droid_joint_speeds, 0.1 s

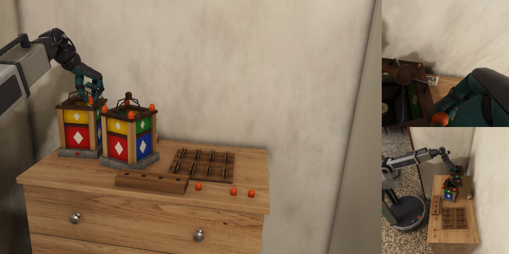R joints 13 107 112 -24 -77 40, 680 -213 1174, 2 -1 -100, 59 -81 2, 14, tips 14 32 122, 23 60 122, 7 61 123, -8 29 64, -17 31 57. Torso joints 693. Base. Camera -540 -489 1492, 94 -6 -33, -5 -100 3

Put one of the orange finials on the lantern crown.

[0.01, -0.04, -0.011, 0.00, 0.04, 0.01, 1.00, 0.002, 0.010, -0.011, -0.003, -0.013, 0.001, 0.000, 0.000, 0.000, 0.000, 0.000, 0.000, 0.000, 0.000, 0.000, 0.000, 0.000, 0.000, 0.00]
